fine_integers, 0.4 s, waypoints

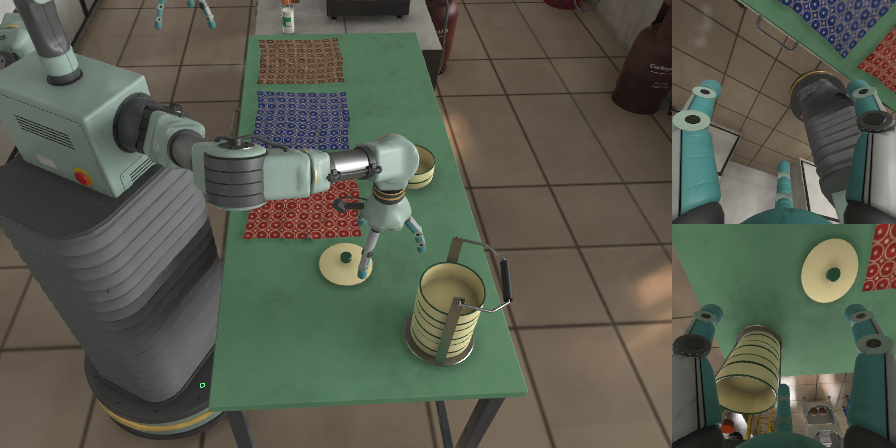R 97 -679 1010, 0 1 -100, 100 -9 0, 142, tips 0 -81 147, 70 40 147, -70 40 147. L 507 90 1141, 0 0 -100, 0 -100 0, 142, tips 0 82 147, 71 -41 147, -71 -41 147. Base. Camera -576 -898 1847, 61 29 -74, 44 -90 1
9668,-67938,101010,-23179,-21154,-66,14210,0,-8102,14697,6992,3985,14721,-6998,3998,14683,50687,9022,114063,-31395,-13,33,14210,0,8202,14656,7110,-4104,14653,-7110,-4104,14653,0,0,0

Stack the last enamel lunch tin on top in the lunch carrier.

26776,-64015,97132,-20011,-24202,-29,14210,0,-8073,14705,6899,3927,14744,-6966,3938,14697,50690,9026,114069,-31405,-19,6,14210,0,8202,14656,7110,-4104,14653,-7110,-4104,14653,4,0,-1
